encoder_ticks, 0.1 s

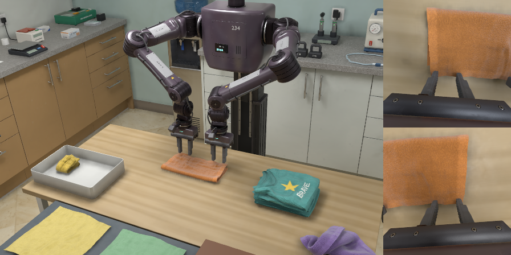R joints 89 24 -125 103 -54 -12 -13, 399 -98 32, 5 0 -100, 1 -100 0, 38. L joints 85 20 -120 101 -59 -14 -11, 399 65 34, 6 0 -100, 0 -100 0, 38. Torso joints 818. Base. Camera 1732 708 985, -76 -44 -47, -47 88 -5
3056,2317,621,3225,1429,1911,1900,38,3010,2278,687,3194,1377,1888,1924,38,818,0,0,2048

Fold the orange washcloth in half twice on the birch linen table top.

3040,2309,616,3207,1437,1912,1891,38,2996,2274,682,3176,1388,1892,1911,38,818,0,0,2048
